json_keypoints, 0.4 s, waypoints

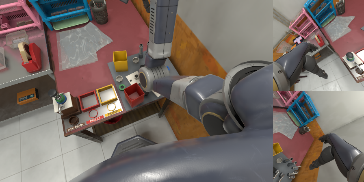R 580 -226 470, 35 -25 -90, 93 24 29, 96, tips 15 -12 123, 21 106 124, 4 106 125, -13 107 122, -28 104 102. L 472 360 387, 0 0 -100, -100 0 0, 96, tips 15 12 123, 21 -106 124, 4 -106 125, -13 -107 122, -28 -104 102. Base. Head -22 64. Camera 92 -21 764, 40 -16 -90, -37 -93 0
{"right": {"points": [537.6, -196.2, 578.5, 525.9, -240.0, 453.1, 633.3, -211.9, 487.0], "thumb": [14.9, -12.0, 123.1], "index": [21.1, 105.7, 124.2], "middle": [4.0, 106.3, 125.3], "ring": [-12.5, 106.7, 121.6], "little": [-28.1, 104.4, 102.2]}, "left": {"points": [472.3, 360.6, 506.8, 414.0, 360.3, 386.9, 530.0, 360.3, 386.6], "thumb": [15.1, 12.0, 123.1], "index": [21.1, -105.7, 124.2], "middle": [4.0, -106.2, 125.3], "ring": [-12.5, -106.9, 121.5], "little": [-28.1, -104.4, 102.2]}, "base": [0.0, 0.0, 0.000], "head": [-0.377, 1.118]}

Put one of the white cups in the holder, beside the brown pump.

{"right": {"points": [524.8, -274.9, 456.7, 490.0, -325.9, 338.6, 594.1, -274.9, 342.8]}, "left": {"points": [472.2, 360.0, 506.7, 413.9, 359.8, 386.9, 529.9, 359.9, 386.6]}, "base": [0.0, 0.2, 0.000]}
